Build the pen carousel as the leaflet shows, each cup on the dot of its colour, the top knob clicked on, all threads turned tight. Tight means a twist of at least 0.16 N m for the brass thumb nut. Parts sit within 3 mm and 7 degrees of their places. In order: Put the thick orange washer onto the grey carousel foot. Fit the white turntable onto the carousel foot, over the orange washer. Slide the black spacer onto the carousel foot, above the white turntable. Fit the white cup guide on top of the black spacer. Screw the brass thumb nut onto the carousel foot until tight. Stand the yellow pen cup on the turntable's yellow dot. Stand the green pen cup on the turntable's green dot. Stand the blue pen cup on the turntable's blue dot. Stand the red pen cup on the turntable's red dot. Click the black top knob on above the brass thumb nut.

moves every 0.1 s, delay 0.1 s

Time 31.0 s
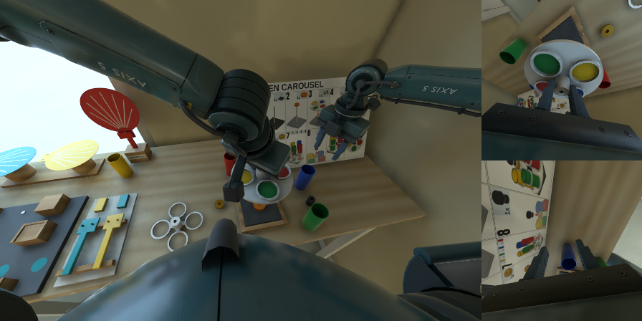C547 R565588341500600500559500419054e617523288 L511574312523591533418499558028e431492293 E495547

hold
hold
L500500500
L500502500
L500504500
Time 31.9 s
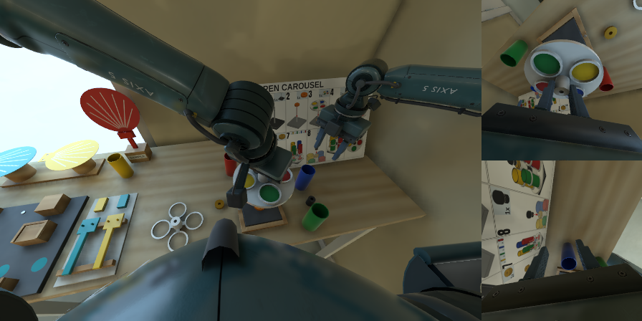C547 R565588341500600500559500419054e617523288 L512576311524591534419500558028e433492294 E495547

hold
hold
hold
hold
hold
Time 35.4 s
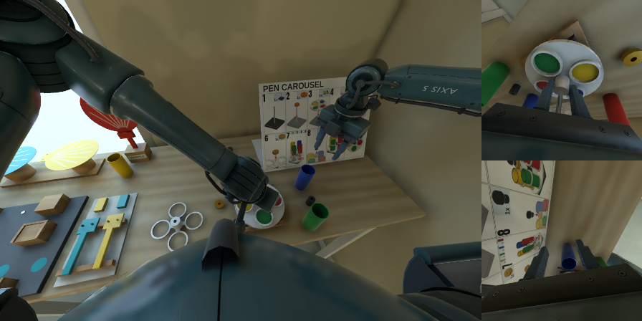C547 R565588341500600500559500419054e617523288 L512607311524591533419501558035e442509304 E495547

hold
hold
hold
R499501490500498499497 L497491497
R498502478501495499490 L495481493
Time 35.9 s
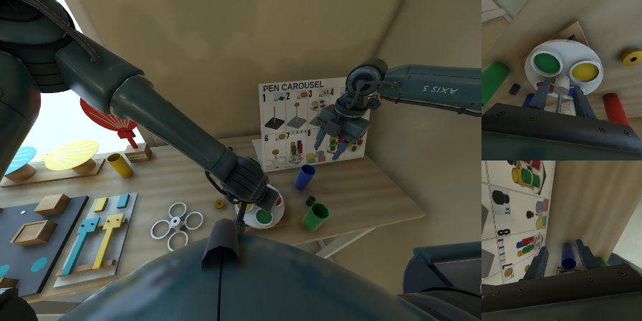C547 R565588341500600500559500419054e617523288 L512607311524591533419501558044e442509304 E495547

R496504465502493498500 L493471489
R495505456502491498492 L491466487e486473485
R492507451502488497500 L489464487e483471483
R488509453503485496500 L488466487499503501500
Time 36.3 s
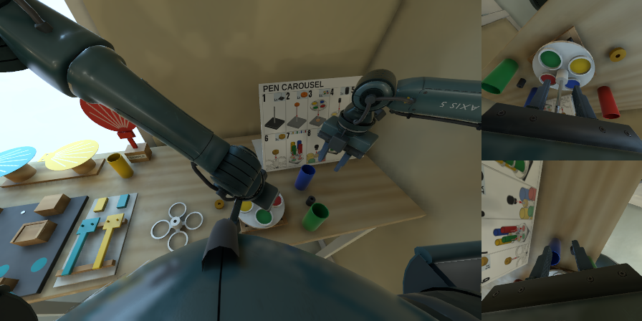C547 R564589327503600502567500425036e622525281 L509595307524591533419501558044e437500300 E495547

R479515467505480496500 L482478491498511502500
R472521483505478496500 L474492495496518504500
R479525495503485497500 L468500498495524506500
R491525500501494499497e490502515 L464502499495529507500
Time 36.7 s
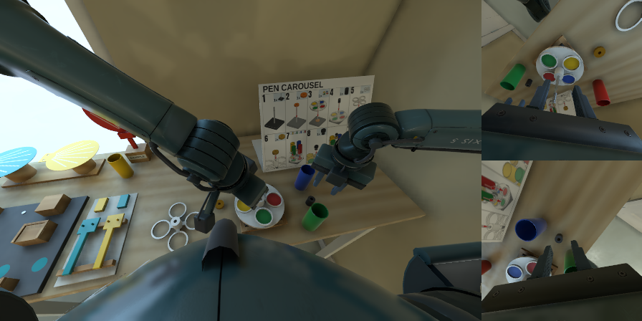C547 R556596313507599511585500447036e621527283 L501585303526593526428500570044e424495294 E495547

R498518502 L462502498495531508500
R500509502 L461502498496531509500
R500504501 L460503499498531510500
R500502500 L460503499499531510500
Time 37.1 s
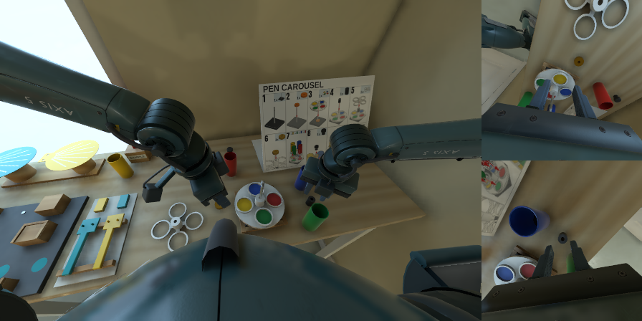C547 R553604313507599512587500451033e619528287 L485586301523597508465501594044e406501290 E495547

L460503499499531510500
L460502500500531510500e482505487
L462502501501530510500e484502487
L466501501502527509500e484502487
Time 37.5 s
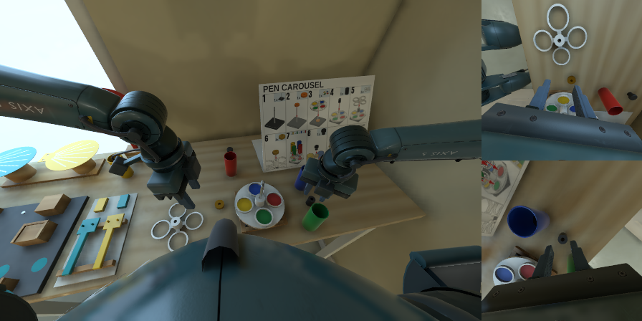C547 R553604313507599512587500451033e619528287 L468587301510599499510500599044e395506284 E495547

L474502501502520507500e488502490
L483501501502513504500e492500492
L492500501501507502500e496500496
L497500500
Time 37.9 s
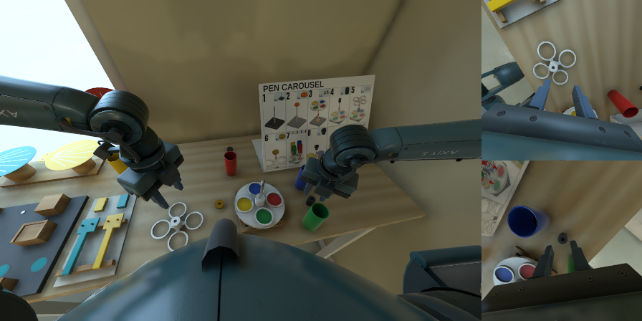C547 R553604313507599512587500451033e619528287 L456588301501600500541500591044e389506279 E495547

hold
hold
R502508501
R504517502
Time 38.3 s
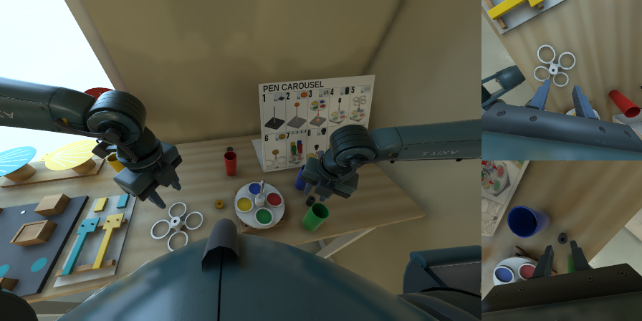C547 R553604313507599512587500451033e619528287 L455588301500600500543500590044e389507279 E495547

R504522503
R503522503
R502519502
R501514501
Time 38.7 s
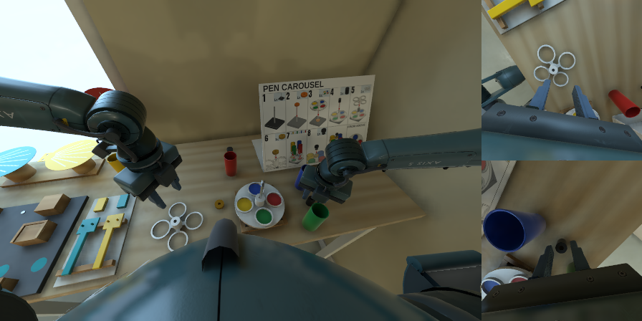C547 R555613314507599512587500451033e618532288 L455588301500600500543500591044e389507279 E495547

R500507501
hold
R500500500
R500500500500500500479
hold
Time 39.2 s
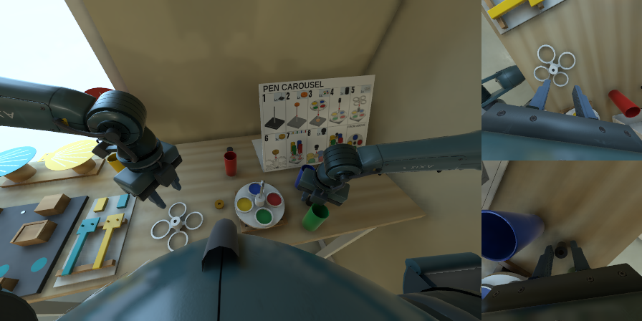C547 R555616314507599512587500451033e618533289 L455588301500600500543500591044e389507279 E495547

hold
hold
hold
hold
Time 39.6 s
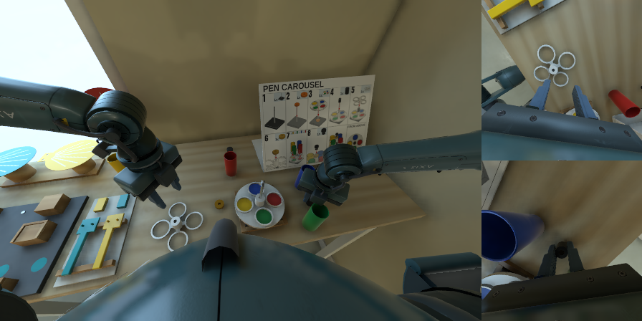C547 R555616314507599512587500451021e618533289 L455588301500600500543500591044e389507279 E495547

R497489499
R492478498
R481469498e489482511
R470464499
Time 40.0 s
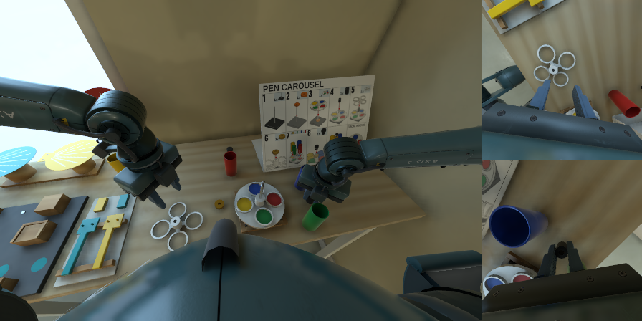C547 R552610314507599512587500451021e618531289 L455588301500600500543500591044e389507279 E495547

R464461499
R462461500
R461461500
R461461500e466473518
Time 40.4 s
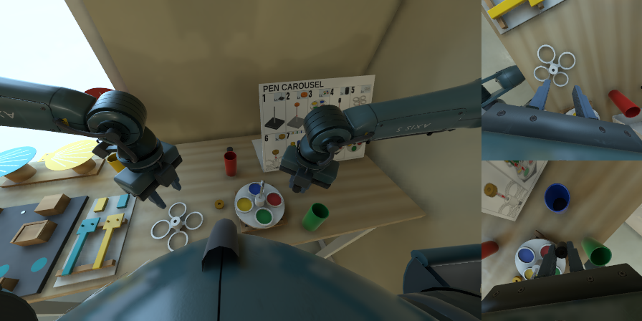C547 R537593314507599512587500451021e607521299 L455588301500600500542500591044e389507279 E495547

R461461500e466474515
R462464500e466476512
R469476500
R477489500
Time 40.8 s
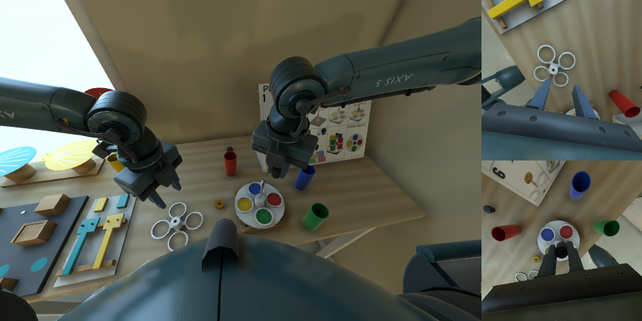C547 R520577314507599512587500451021e592510306 L455588301500600500542500591044e389507279 E495547

R488500500
R496505500
R500505500
R500503500
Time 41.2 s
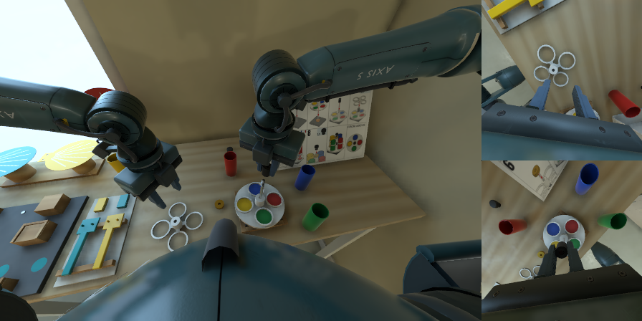C547 R516577314507599512587500451021e585509308 L455588301500600500543500591044e389507279 E495547

hold
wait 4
R500501499
R499502498
R498503496
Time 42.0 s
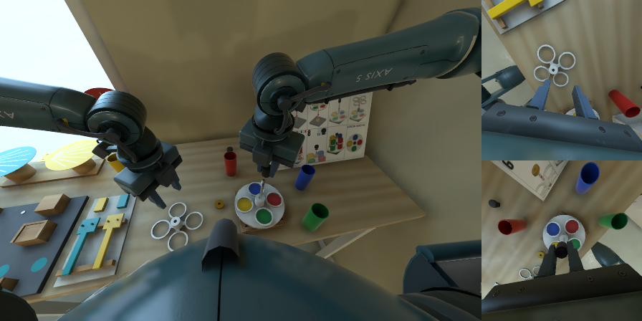C547 R516577314507599512587500451021e585509308 L455588301500600500543500591044e389507279 E495547

R498503496
R498504496
R498504497
R499504498
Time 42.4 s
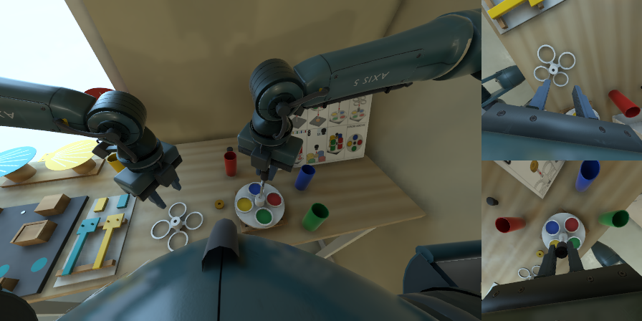C547 R515579312507599512587500451021e584509309 L455588301500600500542500591044e389507279 E495547

R499505499
R500506499
R500506500
R500505500
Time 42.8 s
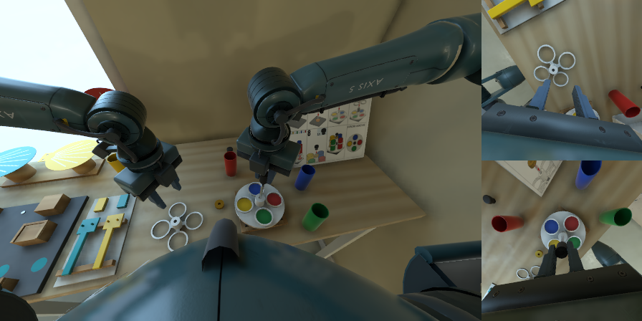C547 R514581311507599512587500451021e583510309 L455588301500600500542500591044e389507279 E495547

R500505500
R500505500
R500506500
R500506500
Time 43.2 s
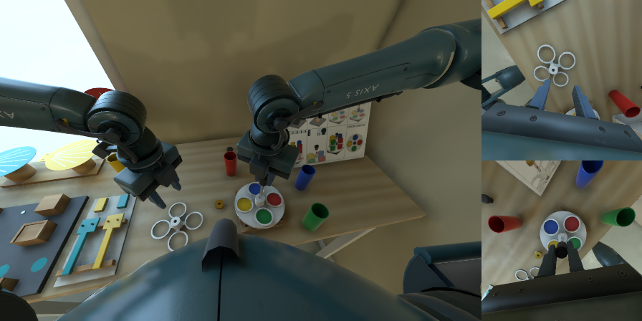C547 R514583311507599512587500451021e583511310 L455588301500600500543500591044e389507279 E495547

R500506500
R500505500
R500505500
R500505500
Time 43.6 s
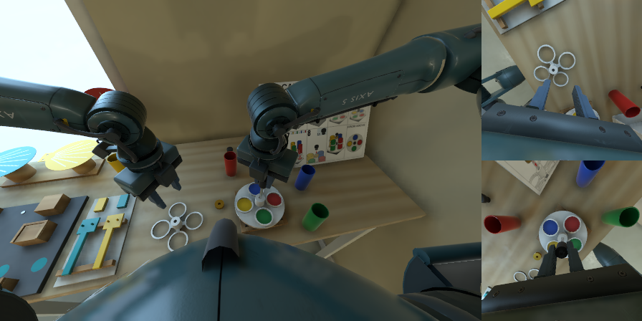C547 R514586311507599512587500451021e583513311 L455588301500600500543500591044e389507279 E495547

R500506500
R500504500
R500500500
hold
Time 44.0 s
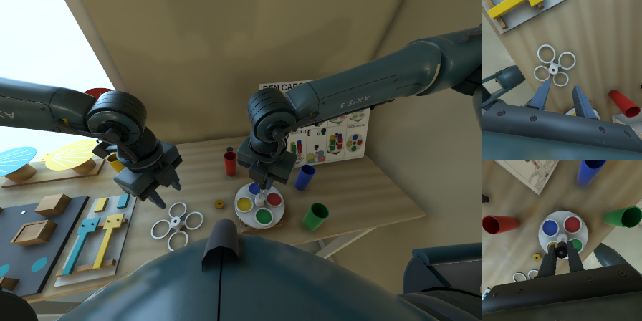C547 R514587312507599513587500451021e583514311 L455588301500600500543500591044e389507279 E495547

hold
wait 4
R499500500
hold
R499502500
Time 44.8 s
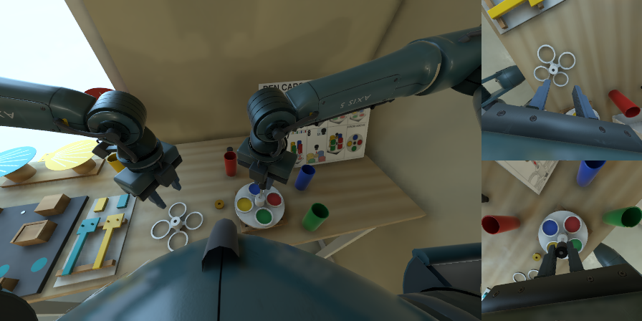C547 R514587311507599512587500451021e583514311 L455588301500600500543500591044e389507279 E495547

R500504500
hold
hold
hold
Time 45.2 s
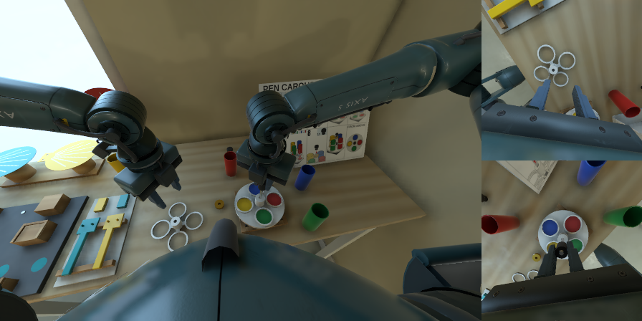C547 R514588311507599512587500451021e582514311 L455588301500600500543500591044e389507279 E495547

R500509500
R500520500
R500527500
R500527501
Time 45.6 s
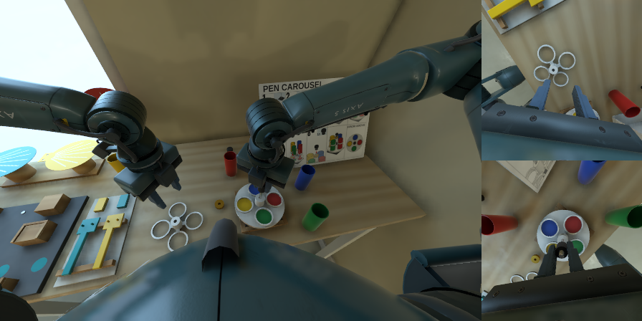C547 R514592311507599512587500451021e582516312 L455588301500600500542500591044e389507279 E495547

R500521500
R500513500
R500506500
hold
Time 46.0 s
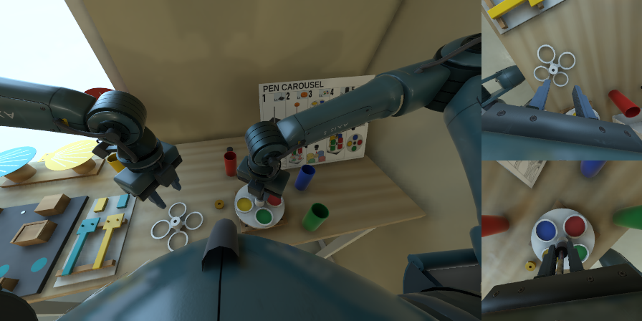C547 R514601311507599512587500451021e580522314 L455588301500600500543500591044e389507279 E495547

hold
R500501500500500501517
hold
hold
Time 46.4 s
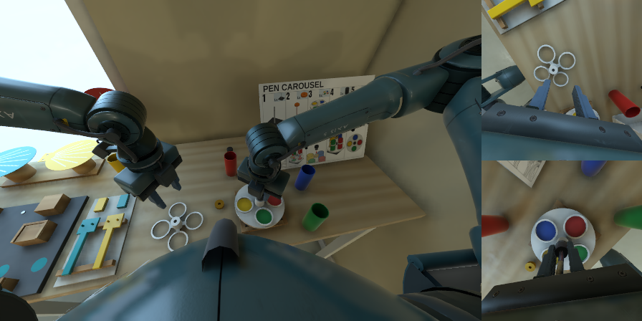C547 R514602311506599512587500451027e580522314 L455588301500600500543500591044e389507279 E495547

hold
hold
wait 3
R499488498 L498506495500496500500
R498475497 L496514489500493500500
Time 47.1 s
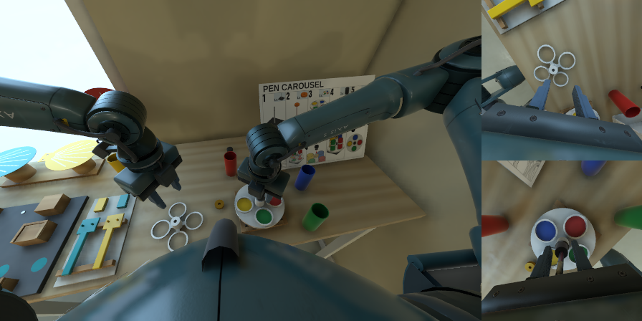C547 R514602311506599512587500451038e581522314 L455588301500600500542500591044e389507279 E495547

R497466496 L495524487500493500500
R498461495e502477492 L495529489500494500500
R499458497500499500500e504475490 L496526494500496500500
R503461501499498500500 L498519497e498513505
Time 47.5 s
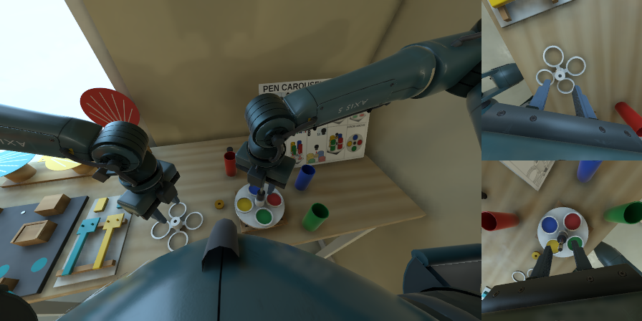C547 R513586309506599513587501451038e582515312 L453599296500600499533501595044e388511280 E495547

R516479517498494500500 L499511499e497514503
R529497533498489501500 L500505500e496511501
R536507540497487501500 L500503500
R537509540497487501500
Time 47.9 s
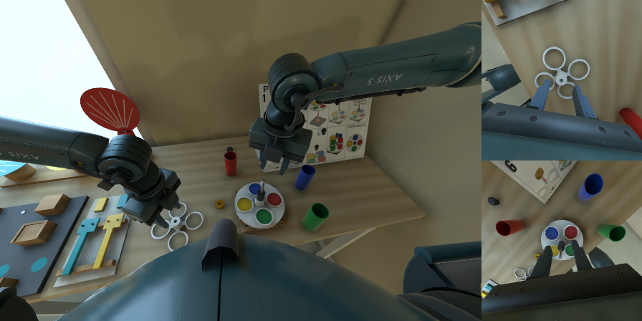C547 R522579319504599510592501462038e591512307 L453603296500600500532500595044e387516282 E495547

R540509537497486500500
R543509533497485500500
R547509528497484500500e526512481
R549510521497484500500e525510479
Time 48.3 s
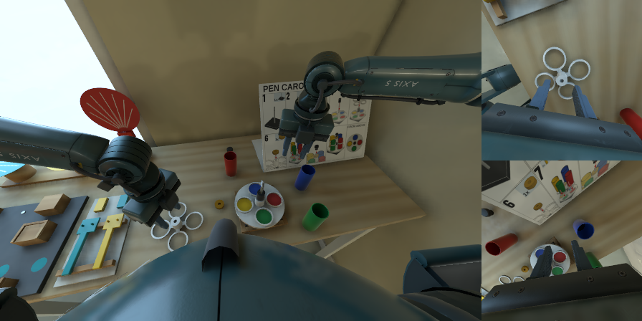C547 R540583334501600505598500482038e605521300 L453603295500600500532500595044e387516282 E495547

R550510515497484500500
R548509511497484500500
R537507507498488499500
R524505504499492499500
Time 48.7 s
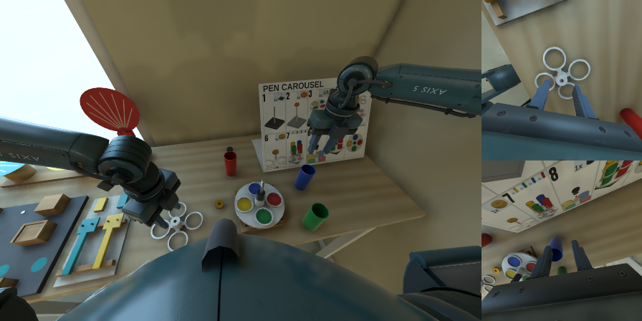C547 R561587340499600500600501505038e615526291 L453603295500600500532500595044e387516282 E495547

R511502502
hold
hold
hold
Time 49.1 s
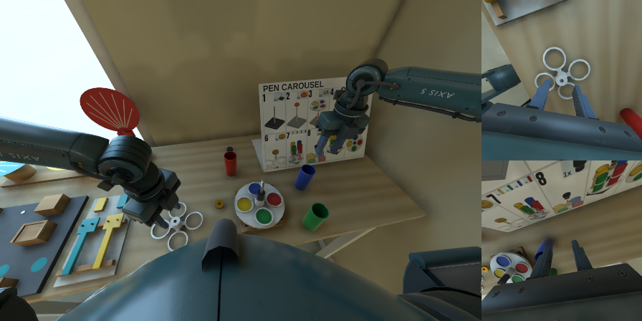C547 R565588341500600500600500510038e618527288 L453603296500600500532500595044e387516282 E495547

hold
L501509500
L501517500
L500522500
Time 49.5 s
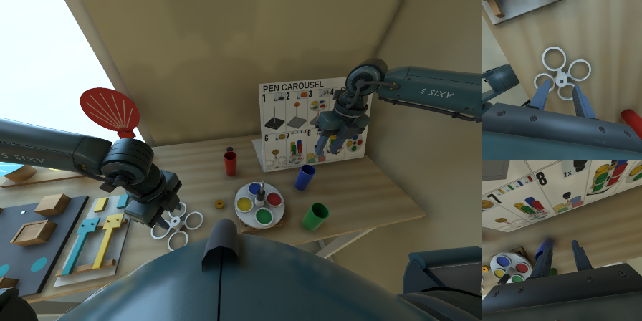C547 R565588341500600500600500510038e618527288 L453605296500600500532500595044e387517282 E495547

L500523499e501518507
L501519499e498519505
L501513500e498515503
L500507500e499508501
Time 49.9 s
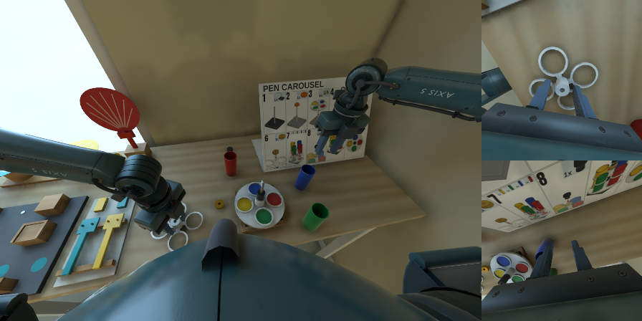C547 R565588341500600500600500510038e618527288 L453614295500600500532500595044e388524286 E495547

hold
hold
L500500500500500500470
L500500500
hold
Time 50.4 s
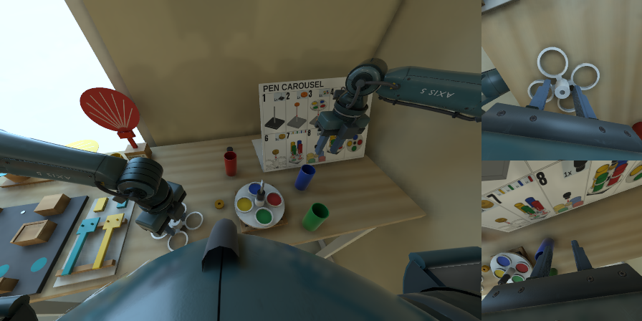C547 R565588341500600500600500510038e618527288 L453615295500600500532500595043e387526286 E495547

hold
hold
hold
hold
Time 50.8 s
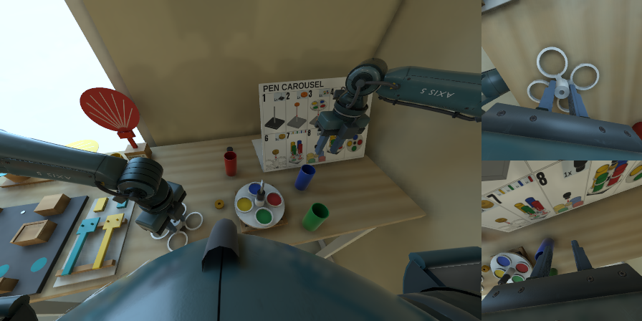C547 R565588341500600500600500510038e618527288 L453615295500600500532500595025e387526286 E495547

hold
L503489501
L507476502
L517466504500501500500
L527461507
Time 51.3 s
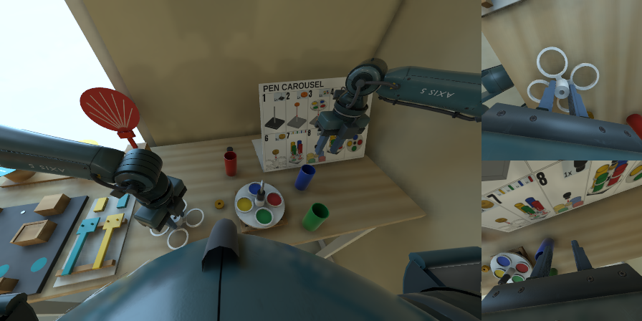C547 R565588341500600500600500510038e618527288 L456608296500600500532500595025e388523286 E495547

L534459509500502500500
L537458509e529474514
L538460510500502499500e533476513
L540462510e533479512
